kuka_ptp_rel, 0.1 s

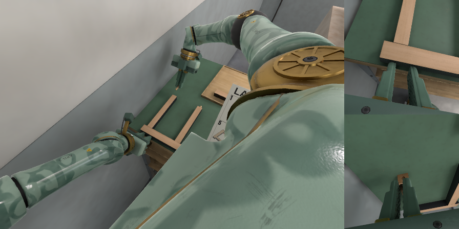R joints 66 63 -97 46 -76 90 26, 405 -514 57, -6 49 -87, -99 -12 0, 6. L joints 70 -14 -121 65 71 -21 -158, 360 -236 16, 8 -65 -75, -99 -13 0, 20. Torso joints 428. Base. Head -52 54. Camera 84 -57 605, 36 -46 -81, -78 -62 0

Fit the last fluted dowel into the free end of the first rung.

R: PTP_REL {A1 -1.53, A2 -1.62, A3 0.29, A4 -2.75, A5 0.86, A6 -0.17, A7 -1.53}
R: GRIP(0.0)
L: PTP_REL {A1 -0.01, A2 0.02, A3 0.03, A4 0.05, A5 -0.10, A6 -0.04, A7 0.09}
